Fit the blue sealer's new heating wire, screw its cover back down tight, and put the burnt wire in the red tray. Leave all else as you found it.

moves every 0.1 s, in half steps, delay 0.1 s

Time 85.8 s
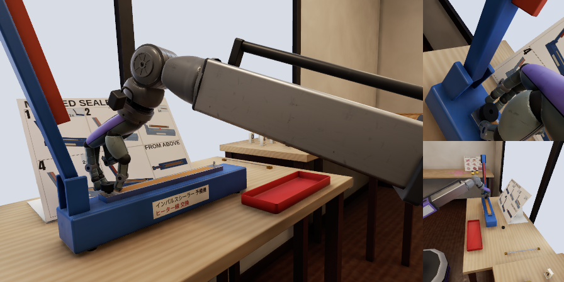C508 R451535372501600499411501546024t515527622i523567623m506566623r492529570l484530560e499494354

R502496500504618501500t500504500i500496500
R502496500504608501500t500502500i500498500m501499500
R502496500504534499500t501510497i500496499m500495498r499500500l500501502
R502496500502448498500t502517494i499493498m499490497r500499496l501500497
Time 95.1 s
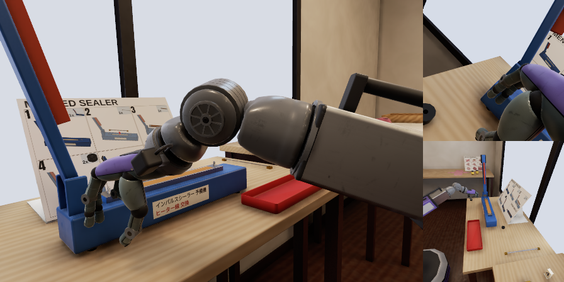C508 R463542344470595511417468546047t515517621i524579623m506579623r492532578l482532570e524511322

R528472603499518514500
R526472602495518505500
R526472604491520494500
R522472604486518485500
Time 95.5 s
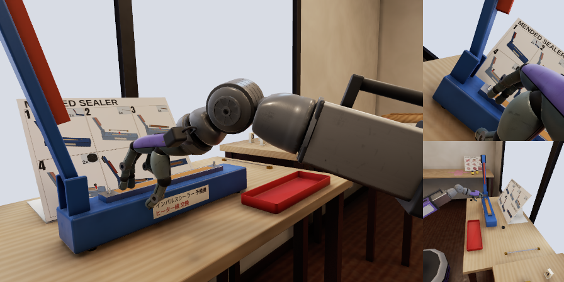C508 R468536365464592514426463557047t515517621i524579623m506579623r492532578l482532570e531510336

R520476601486516477500
R519478595485514471500
R517482584486512467500
R515488576488510467500
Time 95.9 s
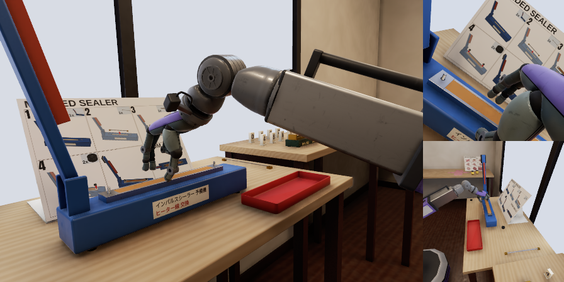C508 R472532386482598506429483568047t515517621i524579623m506579623r492532578l482532570e526499354

R513494561490506474500
R511500541495504481500
R506500521498502489500
hold
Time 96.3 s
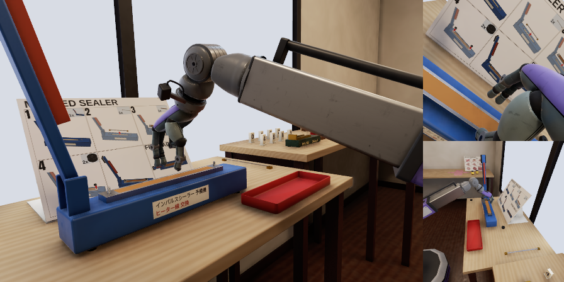C508 R475532397499600500430499571047t515516621i524579623m506579623r492532578l482532570e518492367

hold
R502498498
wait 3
R502498498
hold
hold
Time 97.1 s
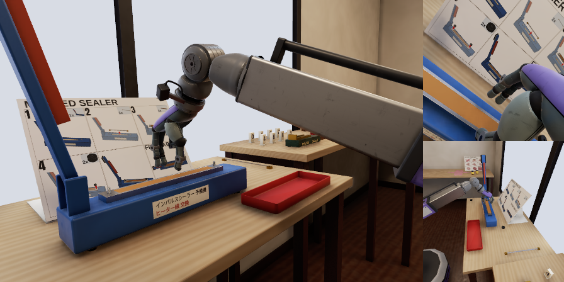C508 R475532397500600500430500571047t515516621i524579623m506579623r492532578l482532570e517491368

hold
R502512500
R502528500
R502534500
R502532498
